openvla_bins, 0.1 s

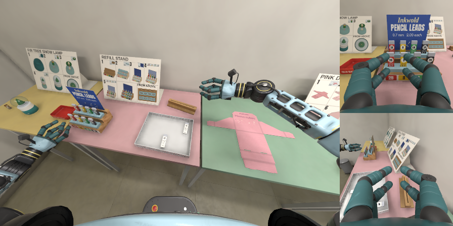R 162 -119 542, -86 -17 48, 44 -71 55, 16, tips 19 -16 131, 19 16 131, -19 16 132, -19 -16 131. L -558 65 584, 23 -73 64, 97 18 -14, 27, tips 18 22 131, 19 -22 131, -19 -22 131, -19 22 131. Base. Head 1 49. Camera 583, 0 -65 -76

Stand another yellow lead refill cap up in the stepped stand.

128 128 128 128 128 128 37 128 128 128 128 128 128 128 128 128 128 128 128 127 128 127 128 128 128 63 128 128 128 128 128 128 128 128 128 128 128 128 128 128 128 128 128
